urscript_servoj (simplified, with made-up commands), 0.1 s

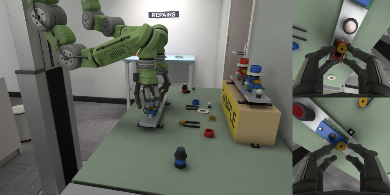R joints 4 7 13 90 123 143 168, 489 -228 83, -1 -1 -100, 66 -75 0, 30, tips 18 -23 147, 18 23 147, -18 20 146, -18 -20 146. L joints -31 8 58 23 137 115 -168, 499 -30 84, -3 12 -99, -95 -32 -1, 28, tips 18 23 146, 18 -21 146, -18 -13 143, -18 12 143. Torso joints 813. Base. Camera 647 -929 366, -21 92 -33, 98 21 -2
right: servoj([0.0632, 0.1191, 0.2333, 1.5650, 2.1412, 2.4982, 2.9349])
right: rq_move(195)
right: set_thumb([0.018, -0.023, 0.147])
right: set_index([0.018, 0.023, 0.147])
right: set_middle([-0.018, 0.020, 0.146])
right: set_ring([-0.018, -0.020, 0.146])
left: servoj([-0.5428, 0.1396, 1.0152, 0.3958, 2.3936, 2.0056, -2.9385])
left: rq_move(198)
left: set_thumb([0.018, 0.023, 0.146])
left: set_index([0.018, -0.021, 0.146])
left: set_middle([-0.018, -0.013, 0.143])
left: set_ring([-0.018, 0.012, 0.143])
set_torso([0.813])
set_base([0.000, 0.000, 0.0000])

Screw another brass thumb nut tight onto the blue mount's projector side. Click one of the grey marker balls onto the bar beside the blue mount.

right: servoj([0.0625, 0.1160, 0.2449, 1.5658, 2.1264, 2.5175, 2.9199])
right: rq_move(189)
right: set_thumb([0.018, -0.024, 0.147])
right: set_index([0.018, 0.025, 0.146])
right: set_middle([-0.018, 0.024, 0.146])
right: set_ring([-0.018, -0.024, 0.146])
left: servoj([-0.5443, 0.1369, 1.0253, 0.3950, 2.3888, 2.0153, -2.9420])
left: rq_move(190)
left: set_thumb([0.018, 0.024, 0.146])
left: set_index([0.018, -0.024, 0.146])
left: set_middle([-0.018, -0.022, 0.146])
left: set_ring([-0.018, 0.022, 0.146])
